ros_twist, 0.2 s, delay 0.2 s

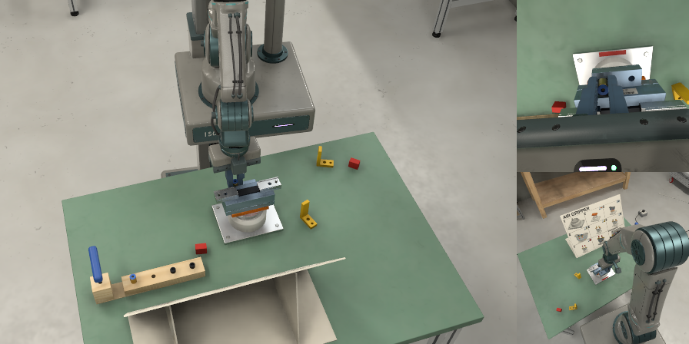R 391 -37 106, 1 0 -100, -11 99 0, 13. Base. Camera 1357 -195 1292, -63 14 -76, 19 98 3

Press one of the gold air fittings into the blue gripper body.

twist: {linear: {x: -0.001, y: -0.001, z: -0.014}, angular: {x: 0.00, y: 0.00, z: 0.00}}
gripper: {position: 0.000}
cmd_vel: {linear: {x: 0.000, y: 0.000}, angular: {z: 0.00}}
